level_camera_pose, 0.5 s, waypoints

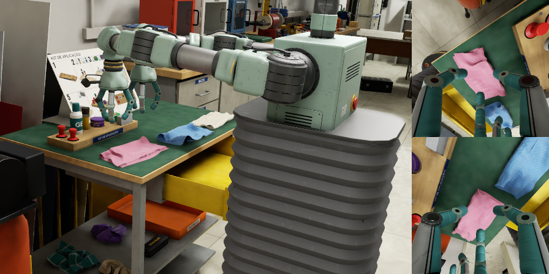R -190 442 1667, 3 100 -1, 88 -3 -48, 54, tips 0 -35 147, 31 17 147, -31 18 147. L -267 442 1523, 2 100 -1, -88 2 48, 54, tips 0 35 146, 31 -18 146, -30 -17 147. Base. Camera 1382, 2 31 95, 100 -6 0
R453610667503600499588497452054t500500500i500500500m500500500 L433610631502600499412502548054t500500500i500500500m500500500 B500500500

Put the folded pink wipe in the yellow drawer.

R451633665503600498588496452055 L432633629503600498412503548054
